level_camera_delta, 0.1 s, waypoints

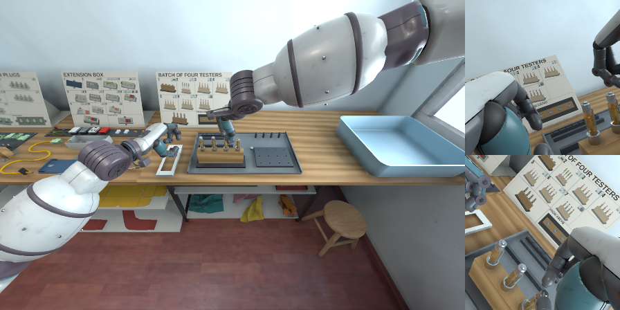R -26 391 488, 2 100 1, -38 0 92, 5, tips 24 40 134, 26 77 135, 9 55 92. L -217 409 471, 39 80 45, -7 51 -85, 10, tips 24 -36 133, 26 -80 135, 9 -54 93. Base. Head 0 45. Camera 543, 0 71 71, 100 0 0

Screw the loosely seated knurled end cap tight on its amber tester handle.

R500499501499466502501t500500500i500500501m500500501 L499500500500500500499t500500500i500500500m500500500 B500500500 E498500
